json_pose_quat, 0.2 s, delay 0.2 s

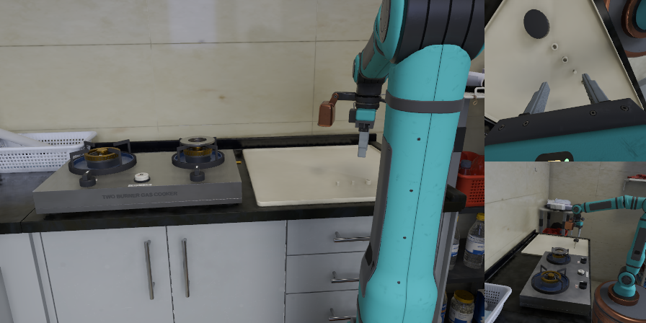R 533 -138 105, 1 1 -100, -89 45 0, 64. Camera -461 302 402, 95 -9 -30, -10 -99 -2
{"arm": {"position": [0.533, -0.138, 0.105], "rotation": [0.005, -0.524, 0.851, 0.003], "gripper": 0.064}}

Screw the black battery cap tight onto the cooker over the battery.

{"arm": {"position": [0.518, -0.242, 0.066], "rotation": [0.001, -0.601, 0.799, -0.002]}}
